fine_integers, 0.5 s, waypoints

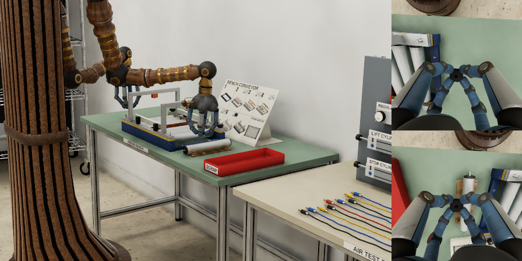R 523 -355 921, -2 13 -99, 69 72 8, 27, tips 0 -24 178, 23 0 179, 0 22 178, -23 0 178. L 531 365 916, -1 -13 -99, -74 66 -8, 26, tips 0 22 178, 23 0 178, 0 -24 178, -23 0 178. Base. Camera -933 -2466 1568, 54 80 -24, 83 -56 0
52264,-35522,92101,-11341,-28573,-1750,2665,0,-2426,17836,2297,16,17854,10,2199,17827,-2336,37,17847,53088,36500,91556,12494,-28063,1797,2620,0,2180,17847,2319,-26,17832,-40,-2400,17827,-2285,46,17819,0,0,0

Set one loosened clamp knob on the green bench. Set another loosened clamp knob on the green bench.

54494,-41839,85944,-11835,-28539,-1769,1212,0,-1473,17374,904,100,17159,-103,804,17128,-871,-78,17080,54579,38764,84819,11819,-28542,1683,1172,0,1237,17431,916,-26,17156,-9,-989,17171,-1085,-153,17219,-20,1,-2
